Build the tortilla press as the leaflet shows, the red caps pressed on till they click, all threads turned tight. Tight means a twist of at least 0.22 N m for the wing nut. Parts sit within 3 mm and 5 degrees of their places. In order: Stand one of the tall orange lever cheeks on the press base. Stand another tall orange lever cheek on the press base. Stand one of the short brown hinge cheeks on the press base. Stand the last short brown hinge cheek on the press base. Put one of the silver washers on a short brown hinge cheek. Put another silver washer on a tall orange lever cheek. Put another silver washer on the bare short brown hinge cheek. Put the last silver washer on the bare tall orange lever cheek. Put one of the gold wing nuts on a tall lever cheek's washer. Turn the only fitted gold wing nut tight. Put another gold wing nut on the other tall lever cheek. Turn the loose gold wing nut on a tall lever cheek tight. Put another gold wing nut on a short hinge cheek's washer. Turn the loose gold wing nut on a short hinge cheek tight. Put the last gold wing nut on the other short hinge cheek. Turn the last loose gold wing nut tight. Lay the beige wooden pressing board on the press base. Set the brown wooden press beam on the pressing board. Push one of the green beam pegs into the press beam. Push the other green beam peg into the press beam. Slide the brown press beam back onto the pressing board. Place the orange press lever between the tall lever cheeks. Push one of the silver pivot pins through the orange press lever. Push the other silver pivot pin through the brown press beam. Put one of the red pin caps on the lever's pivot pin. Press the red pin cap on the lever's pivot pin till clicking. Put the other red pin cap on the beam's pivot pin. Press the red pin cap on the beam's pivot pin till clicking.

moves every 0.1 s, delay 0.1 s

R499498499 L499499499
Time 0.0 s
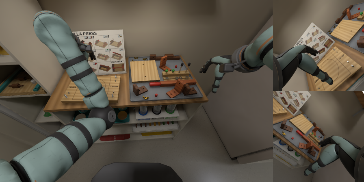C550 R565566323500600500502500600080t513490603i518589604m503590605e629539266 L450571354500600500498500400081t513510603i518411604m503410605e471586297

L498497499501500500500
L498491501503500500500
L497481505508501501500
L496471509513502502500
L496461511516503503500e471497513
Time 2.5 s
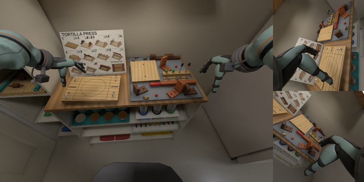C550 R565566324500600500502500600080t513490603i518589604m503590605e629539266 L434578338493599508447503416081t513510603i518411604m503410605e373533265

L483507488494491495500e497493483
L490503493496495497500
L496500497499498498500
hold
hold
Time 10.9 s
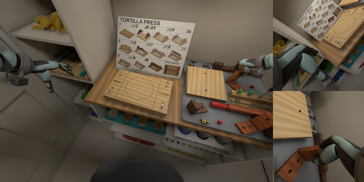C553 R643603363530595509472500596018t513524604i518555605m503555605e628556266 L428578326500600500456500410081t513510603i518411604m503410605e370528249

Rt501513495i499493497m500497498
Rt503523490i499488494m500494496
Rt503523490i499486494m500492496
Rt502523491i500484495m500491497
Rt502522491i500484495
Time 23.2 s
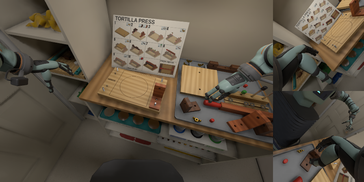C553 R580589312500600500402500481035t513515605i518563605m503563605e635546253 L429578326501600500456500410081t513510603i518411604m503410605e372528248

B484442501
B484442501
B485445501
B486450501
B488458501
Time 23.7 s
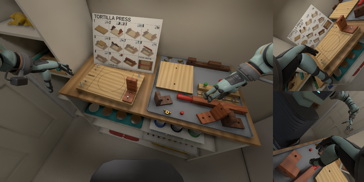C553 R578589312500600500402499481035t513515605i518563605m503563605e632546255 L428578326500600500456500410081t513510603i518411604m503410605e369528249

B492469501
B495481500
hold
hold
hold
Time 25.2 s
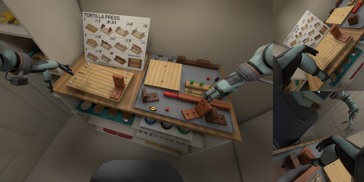C553 R578590312500600500402500481035t513515605i518563605m503563605e633547255 L428578326500600500456500410081t513510603i518411604m503410605e370528249

hold
hold
hold
hold
R499510499
R499521499
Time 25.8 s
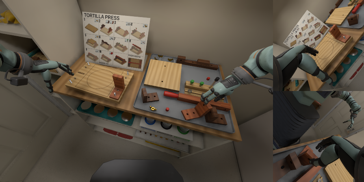C553 R577593312500600500402500481035t513515605i518563605m503563605e633549255 L428578326500600500456500410081t513510603i518411604m503410605e370528249

R500522500
R500517499
R500509499
hold
hold
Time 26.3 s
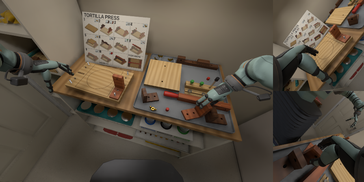C553 R577603312500600500402500481035t513515605i518563605m503563605e632554255 L428578326500600500456500410081t513510603i518411604m503410605e370528248

Rt500505500i500497500m500497500
Rt500510500i500492500m500491500
Rt500512500i500488500m500488500
Rt500506500i500490500m500494500
Rt500505500i500495500m500494500
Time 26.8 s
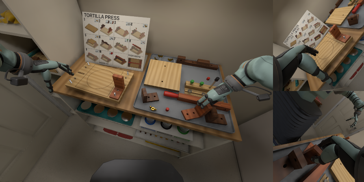C553 R577603312500600500402500481018t513524605i518555606m503555606e633554256 L428578326500600500456500410081t513510603i518411604m503410605e370528248

Rt500507498i499497499m500498499
Rt501518494i499492497m500495498
Rt503526489i499486494m500492496
Ri499485494
Rt502525489i499483493m501490495
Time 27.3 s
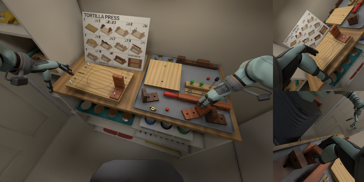C553 R577603312500600500402500481014t513527604i518554605m503554606e633554255 L428578326500600500456500410081t513510603i518411604m503410605e370528249

hold
hold
R499484499m500491496
R495471501500503500500
R479469509500514500500
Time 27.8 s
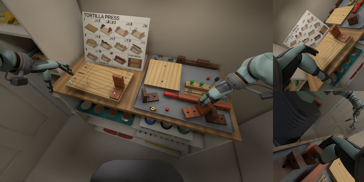C553 R577599312500600500402500482014t513527604i516553605m504553605e632553255 L428578326500600500456500410081t513510603i518411604m503410605e370528248

R462472517500525500500
R453476522500530500500
R450479524501533500500
R449482525501534500500
R448484525501534501500
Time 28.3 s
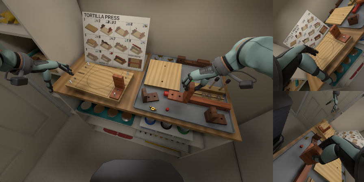C553 R555586324501600499405501532014t513527604i516553605m503553605e629550266 L428578326500600500456500410081t513510603i518411604m503410605e370528248

R447487524501534501500
R447490524501534501500
R446494525502534500500
R446497526502534500500
R446497526502534500500
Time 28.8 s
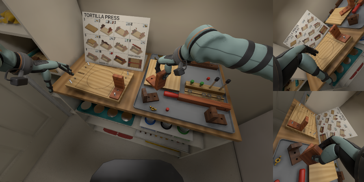C553 R525582338501600499444502583014t513527604i516553605m503553605e610547290 L428578326500600500456500410081t513510603i518411604m503410605e370528248

R446497525502534500500
R446498525502534500500e424489529
R447498526502534500500
R447499525502534500500
R451501523502532500500
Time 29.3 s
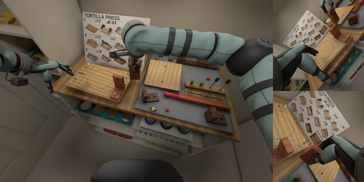C553 R496582354500600499506501600014t513527604i516553605m503553605e572540309 L428579326500600500456500410081t513510603i518411604m503410605e371528248

R467510515502522500500
R484518507502511500500t501525489
R495513502
R501504500501501501500
hold
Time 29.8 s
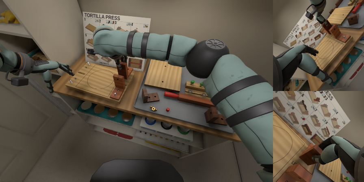C553 R483588360500600500534500594014t513527604i516553605m503553605e545541308 L428578326500600500456500410081t513510603i518411604m503410605e371528248

hold
R500498498
hold
hold
R502497498
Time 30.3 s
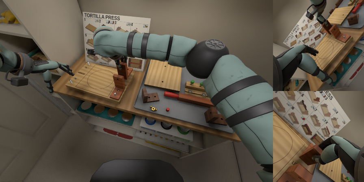C553 R483588360500600500534500594014t512527604i516553605m503553605e545541308 L428579326500600500456500410081t513510603i518411604m503410605e371528248

R502497498
hold
hold
R501500499500499500500
R501502500500497500500
R501501500
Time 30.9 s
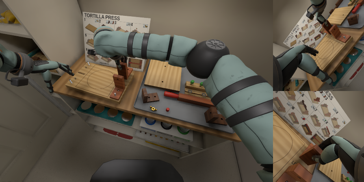C553 R483588360500600500533500594014t512527604i516553605m503553605e545541308 L428579326500600500456500410081t513510603i518411604m503410605e371528248

hold
hold
R501499497502500501500
R502499496503500501500
R502499497502500501500
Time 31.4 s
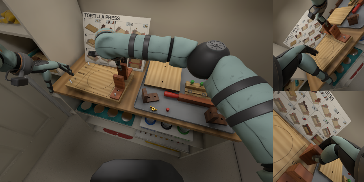C553 R483589360499600502531499595014t512527604i516553605m503553605e546542308 L428579326500600500456500410081t513510603i518411604m503410605e371528248

R502498498
hold
Rt500525489
hold
R501500499
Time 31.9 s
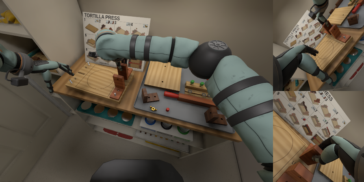C553 R484589359499600503531498595014t511527604i516553605m503554605e547542309 L428579326500600500456500410081t513510603i518411604m503410605e371528248

R501502499
R501503499
R501504499t504524490
R501504499
R502505499
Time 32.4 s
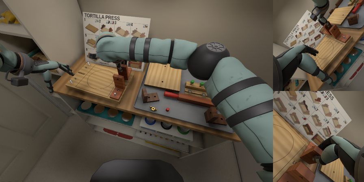C553 R483591360499600503531498595014t510526604i516552604m503554605e547543309 L428578326500600500456500410081t513510603i518411604m503410605e371528249

R502505500t505526489m500491497
R502505500
R502506500i501487495m500493498
R501498500
Ri500489497m501495499
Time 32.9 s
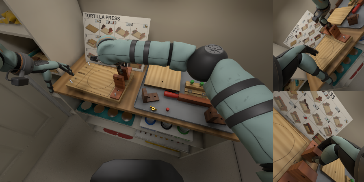C553 R483593360499600503531497595014t511523605i518550604m503552604e547544309 L428579326500600500456500410081t513510603i518411604m503410605e371528249

Rt505529488i499490496
hold
hold
Ri500488495m500493497
R502499499
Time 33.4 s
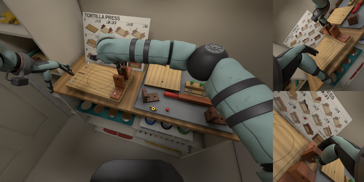C553 R483592360499600503531498595014t511525604i518551604m504553605e547544309 L428578326500600500456500410081t513510603i518411604m503410605e371528249

R502494499
R502488499
R501489498
R501494498
hold
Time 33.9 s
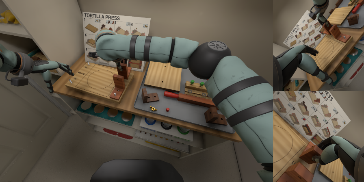C553 R483589359499600503531498595014t511526604i519552604m503554605e547542309 L428578326500600500456500410081t513510603i518411604m503410605e371528248

Rt505526489m500491496
hold
R501497499499503501500
R501496499498507501500
R501495500497508501500
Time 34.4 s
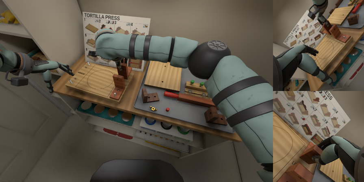C553 R484589360498600501535499594014t512526604i519552604m503554605e547542308 L428578326500600500456500410081t513510603i518411604m503410605e371528248

R501496500497507501500
R502497499
R502498498500501500500
hold
R501498499t505527489
hold
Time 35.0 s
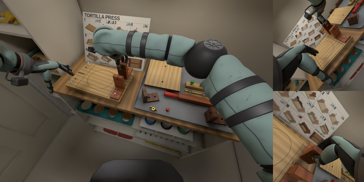C553 R484588360497600498542503591014t512526604i519552604m503554605e544541308 L428578326500600500456500410081t513510603i518411604m503410605e371528248

hold
R501500498500499500500
R501501499500498500500
R501501499500498500500
Rt504526489i498485495
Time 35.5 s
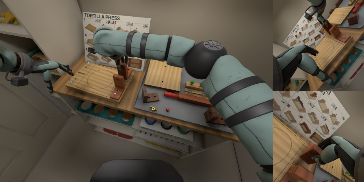C553 R484589360497600498541503591014t514526604i519553605m503554605e544541308 L428579326500600500456500410081t513510603i518411604m503410605e371528248

hold
hold
R502497499501498500500t503525489i498483493
R502497499501496500500
R502498498500495501500
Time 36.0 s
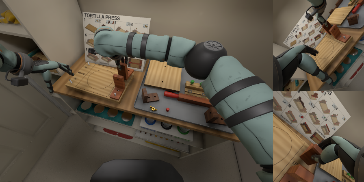C553 R484589360498600498539502592014t515527604i518554605m503554605e545542308 L428579326500600500456500410081t513510603i518411604m503410605e371528248

R501498498500496501500
R501498499500498500500
Rt501525490
hold
hold
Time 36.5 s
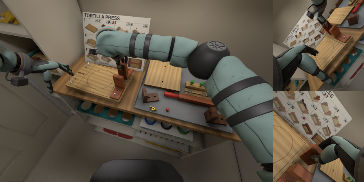C553 R484589360497600498534503594014t515527604i517554605m503553605e546542308 L428578326500600500456500410081t513510603i518411604m503410605e371528248

R501498498500499500500
R502498497502496501500
R502499497503494502500
R503501497502494502500
R502502497502496501500
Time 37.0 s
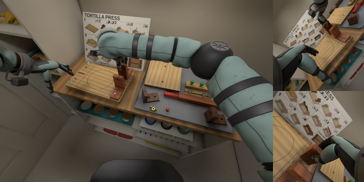C553 R484589360496600500529501596014t514527605i517554605m503553605e549543309 L428579326500600500456500410081t513510603i518411604m503410605e371528248

R501502498t501525489i500483494
R501503499
R501504499
R501504499
R501503499
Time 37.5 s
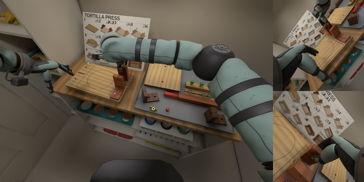C553 R484592359495600502525499597014t514527604i519554605m503553605e551544309 L428579326500600500456500410081t513510603i518411604m503410605e371528248

R501503499
R501503499
R501503499
R501503499
R501504498500499501500
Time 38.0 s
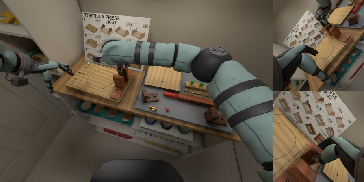C553 R484595359495600502525499597014t514527604i519554605m503553605e551546309 L428578326500600500456500410081t513510603i518411604m503410605e371528248

R501504499
R501497500500500500500
R501494499
hold
hold
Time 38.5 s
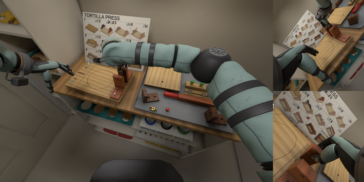C553 R484595359495600502525499597014t514527604i519554605m503553605e551547309 L428579326500600500456500410081t513510603i518411604m503410605e371528248

Rt500525489
hold
hold
R502500499500501501500
R502502499500502502500
R502502499500502502500
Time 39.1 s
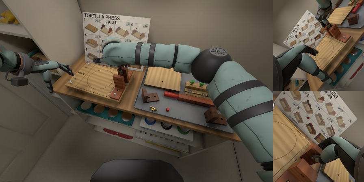C553 R484596359494600502526500597014t514527604i519554605m503553605e551547309 L428578326500600500456500410081t513510603i518411604m503410605e371528248

R502502499500501502500
hold
R501499499
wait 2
R501499499t500518493i498488496m501494498
Rt500505499i499496499m500498500
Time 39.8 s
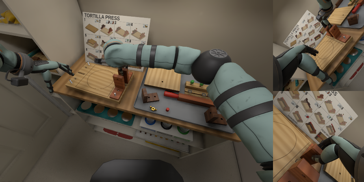C553 R484597360492600502528500596014t513527604i519553605m503554605e552548309 L428579326500600500456500410081t513510603i518411604m503410605e371528248

Rt500499500i500501500m500501500
R501499499500501500500t500499500i501501500m500501500
Rt500499500i501502500m500502500
Rt500498500i501502500m500502500
Rt500493500i500506500m500506500
Rt500493500i499506500m500506500
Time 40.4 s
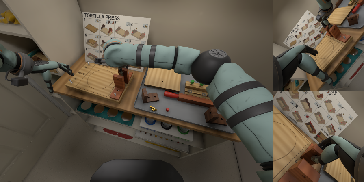C553 R484597360492600502529500596020t513524605i519556605m503556605e552548309 L428579326500600500456500410081t513510603i518411604m503410605e371528248

R501498499i499503500m500503500
Rt500498500i499501500m500501500
R501495499
R501484499
R502474497500497500500t500498500i499502500m500502500
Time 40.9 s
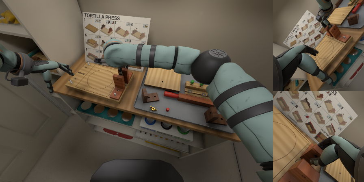C553 R484597360492600502529500596031t513517605i518561605m503561605e551548309 L428578326500600500456500410081t513510603i518411604m503410605e371528248

R507474492500488500500
R513479488500478499500
R517488485500472499500i500501500
R518495484500469499500
R517499484499468499500
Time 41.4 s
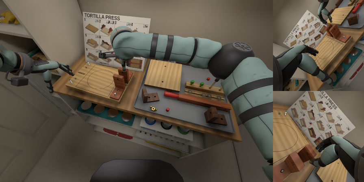C553 R489586355493600500499500600035t513516605i517563605m503563605e564544310 L428578326500600500456500410081t513510603i518411604m503410605e371528248

R516499484499467499500
R515499485500467499500
R515499486500468499500
R515500486500468499500
R515501485500467499500
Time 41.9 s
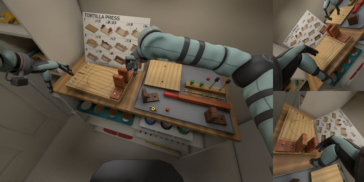C553 R497586347496600497441500581035t513516605i518563605m503563605e583550306 L428578326500600500456500410081t513510603i518411604m503410605e371528248

R516504485500467499500
R516506485500468500500
R516509485501468500500
R516512484501468500500
R517514484500468500500
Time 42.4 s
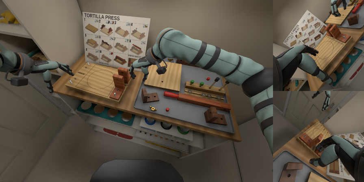C553 R505589339500600499405500531035t513516605i518563605m503563605e592558302 L428578326500600500456500410081t513510603i518411604m503410605e370528248

R516517485500470499500
R512521488500478500500
R507521492500488500500
R503512496500495499500
hold
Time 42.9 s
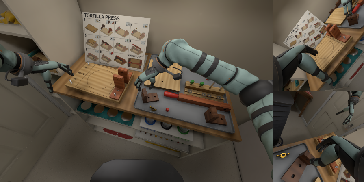C553 R512600333500600500401500486035t513516605i518563605m503563605e594566299 L428578326500600500456500410081t513510603i518411604m503410605e370528248

R501499499500500500500
hold
R501501499
R500511499
R500520500
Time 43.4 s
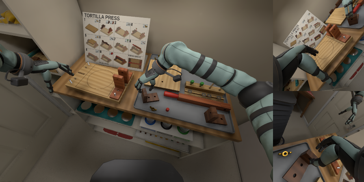C553 R512602333500600500401500485035t513516605i518563605m503563605e594567299 L428578326500600500456500410081t513510603i518411604m503410605e370528248

R501521500
R501517499
R501508499
hold
hold
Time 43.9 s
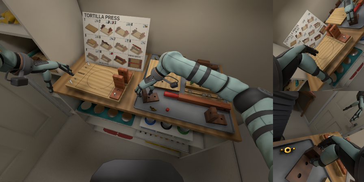C553 R512611333500600499401500485035t513516605i518563605m503563605e593572297 L428578326500600500456500410081t513510603i518411604m503410605e370528248

Rt500504500i500496500m500496500
Rt500510500i500491500m500491500
Rt500512500i500488500m500488500
Rt500506499i500497499m500498499
Rt501514496i500491497m501495498
Rt502522491i499487495m501493497
